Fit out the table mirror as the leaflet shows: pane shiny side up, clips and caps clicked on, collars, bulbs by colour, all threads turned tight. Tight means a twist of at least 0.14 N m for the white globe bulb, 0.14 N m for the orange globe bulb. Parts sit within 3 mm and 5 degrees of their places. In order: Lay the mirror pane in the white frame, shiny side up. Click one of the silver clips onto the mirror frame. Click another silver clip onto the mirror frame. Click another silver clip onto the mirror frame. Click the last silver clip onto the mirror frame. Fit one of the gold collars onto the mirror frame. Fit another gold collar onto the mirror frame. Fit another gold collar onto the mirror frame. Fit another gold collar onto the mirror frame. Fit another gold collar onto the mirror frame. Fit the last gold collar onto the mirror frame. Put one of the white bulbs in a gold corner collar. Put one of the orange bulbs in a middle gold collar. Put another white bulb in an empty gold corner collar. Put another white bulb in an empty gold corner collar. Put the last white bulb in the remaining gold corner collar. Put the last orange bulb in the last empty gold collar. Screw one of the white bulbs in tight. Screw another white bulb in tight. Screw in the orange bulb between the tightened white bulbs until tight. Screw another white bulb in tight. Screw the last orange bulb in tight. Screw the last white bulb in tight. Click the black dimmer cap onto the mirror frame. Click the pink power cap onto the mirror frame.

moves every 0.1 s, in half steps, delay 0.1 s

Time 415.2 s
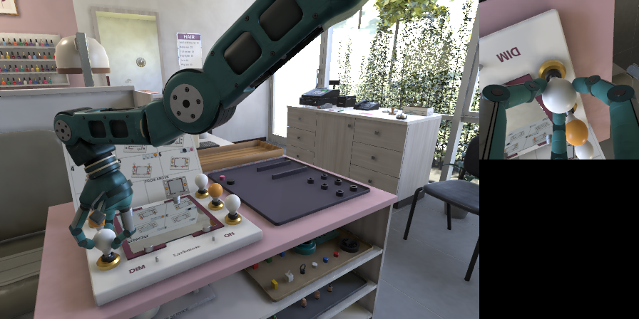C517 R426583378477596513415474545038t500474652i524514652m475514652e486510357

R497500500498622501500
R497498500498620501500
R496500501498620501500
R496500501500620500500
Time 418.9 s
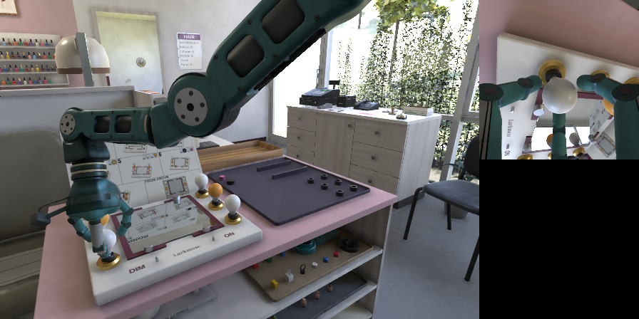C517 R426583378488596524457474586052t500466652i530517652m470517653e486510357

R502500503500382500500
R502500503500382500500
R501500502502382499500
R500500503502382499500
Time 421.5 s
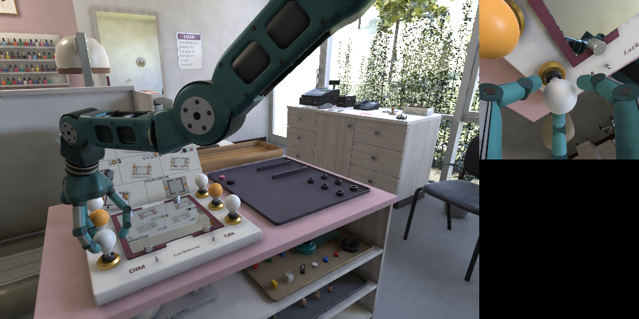C517 R426583378522597486582474449052t500466652i530517652m470517653e489513356

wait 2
Rt500504500i496498500m505497500
hold
Rt500504500i496498500
Rt500504500i496498500m505497500
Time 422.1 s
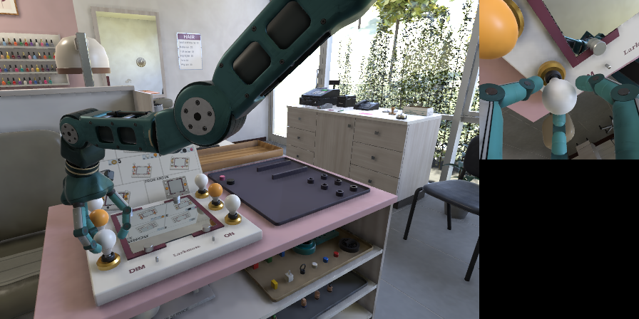C517 R426583378522597486582474449045t500469652i527516652m474515653e489514355

Rt500504501i496498500m501500500
Rt500504500i496498500
Rt500501500i498499500m503498499
Rt500505498i493496497m510494496
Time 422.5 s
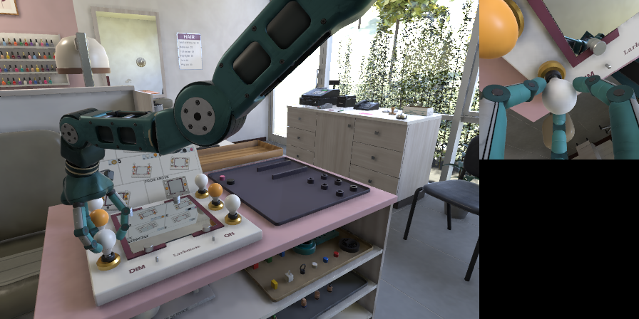C517 R426583378522597486582474449039t500473652i524514653m475514653e489514355

Rt500508497i488493495m515491494
hold
R500500500500514500500t500508497
R501498502500536500500i488494495
R502498503500566500500t500508497
R502500503500594500500m514492494
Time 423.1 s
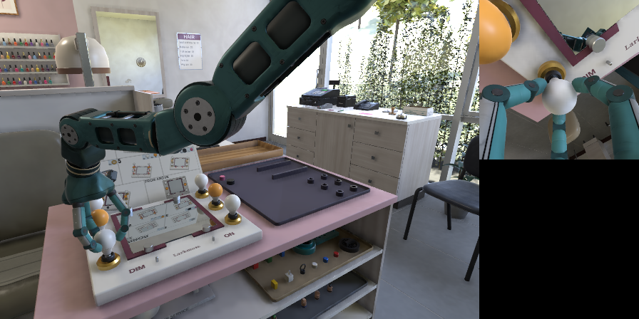C517 R426584378520597484576474441038t500474652i524514652m476514653e489514355

R504500502500612500500t500509497i488493495
R504498502502620499500t500510496i486492494m516491493
R506498501500622497500t500511495i484491493m518490492
R506500501499620498500
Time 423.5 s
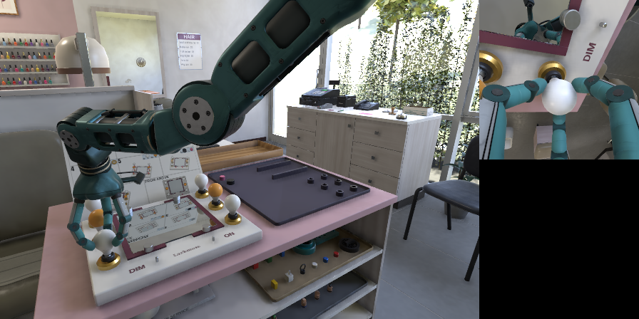C517 R426584378501597474506474404037t500474652i523513652m476514652e488512355

R504498499500620500500
R504498499500620500500
R503498498500620500500
R503498498499620498500
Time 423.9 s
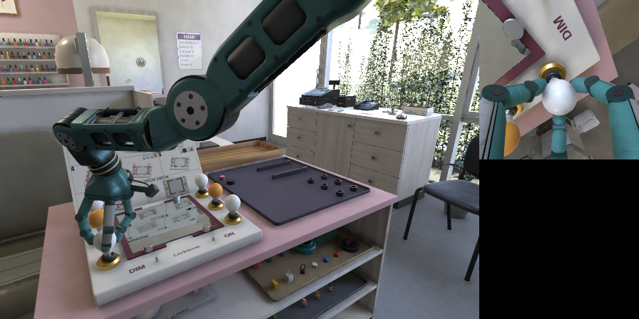C517 R426584378483597480440474425037t500474651i523513652m476514652e487511355

R503498498499620498500
R502498496500620500500
R502498496498620501500
R502498496498620501500
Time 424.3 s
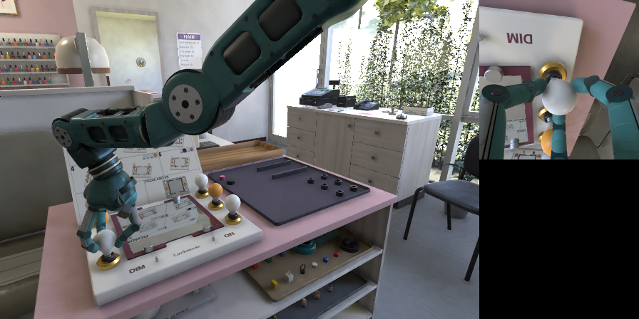C517 R426584378474597503404474506037t500474651i523513652m476514652e485509356

R500498497498620501500
R499498496498620501500
R498498497498620501500
R499498498498620501500
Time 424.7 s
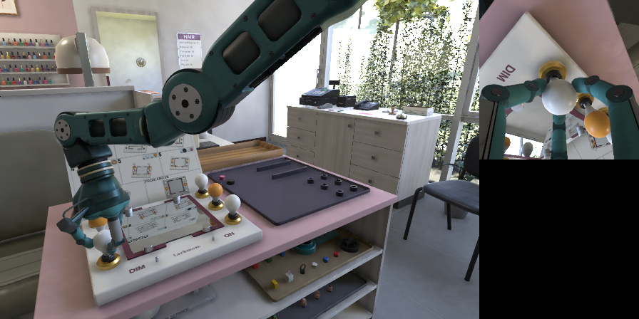C517 R426584378485596522441474576037t500474651i523513652m476514652e486509357

R497498500498622501500
R497498500500622503500
R497498500500622503500
R497498500501622504500
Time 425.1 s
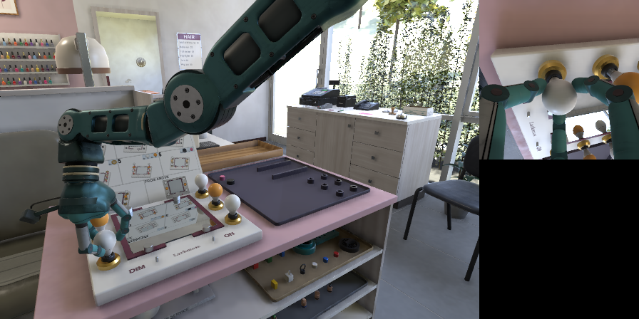C517 R426584378504596526508473596037t500474651i523513652m477514652e486510357

R498498501500610503500
R498498501500586503500
R498498501500554503500
R499498498502526503500
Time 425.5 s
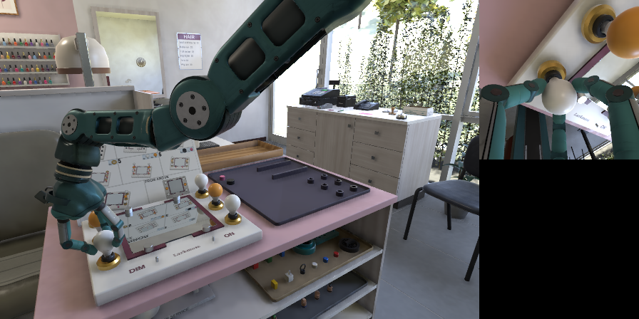C517 R426584378520596517571474565037t500474651i523513652m477514652e488512357

hold
R499498498501500502500
hold
hold
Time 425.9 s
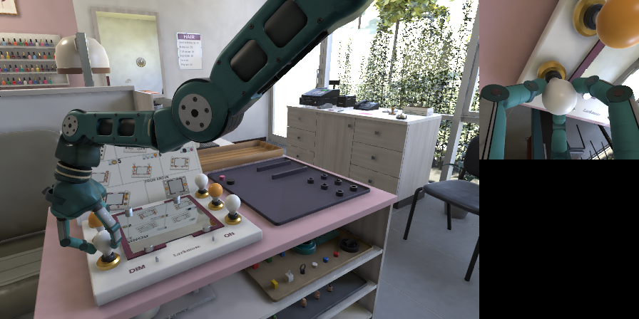C517 R426584378521597515578474556037t500474651i523513652m477514652e488512357

Rt500506498i491496497m509495497
Rt500499500i499500500m501500500
R500498500500494500500i501500500m499500500
R502498499500488500500t500498500i501501500m499501500
R502500499500470500500t500498500i501501500m499501500
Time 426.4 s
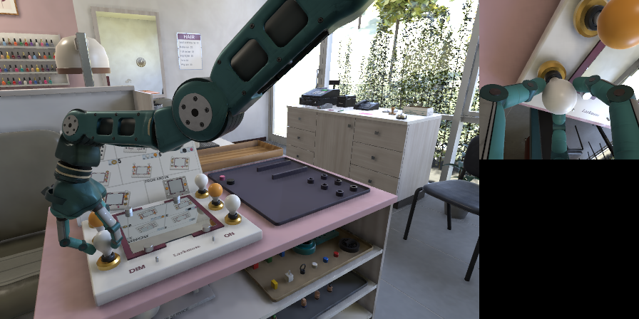C517 R426584378521597516576474559041t500472652i525515653m475515653e488512357

R502500499500448500500t500498500i502501500m498501500
R502498499500420500500t500495500i504503499m495503499
R503498498500396500500
R506500498500384500500i503502500m497502500
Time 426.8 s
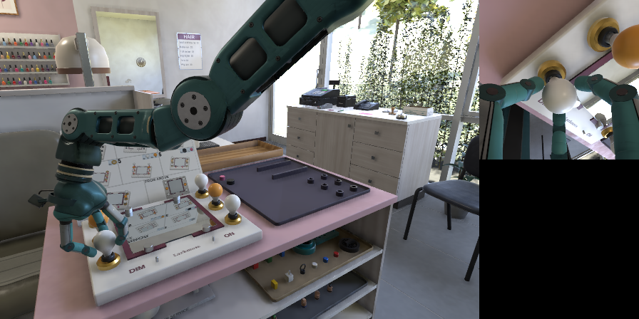C517 R426584378512597523545474585048t500468652i528516652m472516652e488512357

R504502499500382500500
R504500502499380498500
R504500502499380498500t500499501
R504498502500380500500
